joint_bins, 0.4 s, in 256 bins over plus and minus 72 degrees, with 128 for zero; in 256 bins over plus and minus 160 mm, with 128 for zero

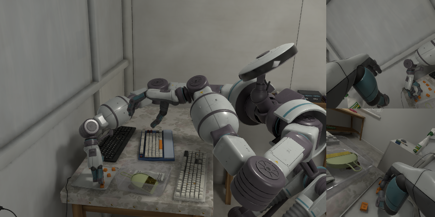R joints -55 142 76 70 132 -62 -61, 846 -170 16, -14 2 -99, 16 99 0, 1, tips 24 41 133, 27 71 135, 8 54 87. L joints 127 43 -66 132 44 -80 67, 677 -2 384, 49 -19 -85, -80 30 -52, 77, tips 21 -9 153, 30 -107 154, 6 -107 154. Torso joints 289. Base. Camera 925 1209 873, -25 -91 -34, -97 26 1

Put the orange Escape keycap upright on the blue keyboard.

129 127 128 130 127 129 127 1 128 128 128 128 128 128 128 128 125 128 128 128 128 128 128 128 167 128 128 128 128 128 128 128 128 128 128 128 128 128
